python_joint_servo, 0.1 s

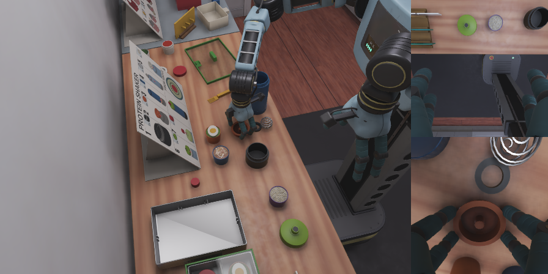R joints 78 27 -100 87 -101 74 135, 482 -89 24, 0 0 -100, -31 95 0, 54, tips 19 -35 131, 19 35 131, -19 35 131, -19 -35 131. L joints 156 66 -127 123 -57 98 -39, 350 260 342, 0 0 -100, 0 -100 0, 112, tips 19 66 131, 19 -66 131, -19 -66 131, -19 66 131. Torso joints 757. Base. Camera 679 557 877, -6 -60 -80, -98 20 -8
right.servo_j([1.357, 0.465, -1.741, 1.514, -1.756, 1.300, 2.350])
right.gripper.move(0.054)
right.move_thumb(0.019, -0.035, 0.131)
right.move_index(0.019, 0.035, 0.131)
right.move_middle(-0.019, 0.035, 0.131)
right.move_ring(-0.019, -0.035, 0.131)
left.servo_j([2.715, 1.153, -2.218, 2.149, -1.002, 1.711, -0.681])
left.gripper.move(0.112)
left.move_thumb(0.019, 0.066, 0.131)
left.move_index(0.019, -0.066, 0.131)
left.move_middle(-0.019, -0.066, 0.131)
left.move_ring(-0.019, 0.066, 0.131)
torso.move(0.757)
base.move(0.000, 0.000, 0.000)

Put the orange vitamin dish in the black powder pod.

right.gripper.move(0.038)
right.move_thumb(0.019, -0.031, 0.130)
right.move_index(0.019, 0.028, 0.130)
right.move_middle(-0.019, 0.028, 0.130)
right.move_ring(-0.019, -0.028, 0.130)
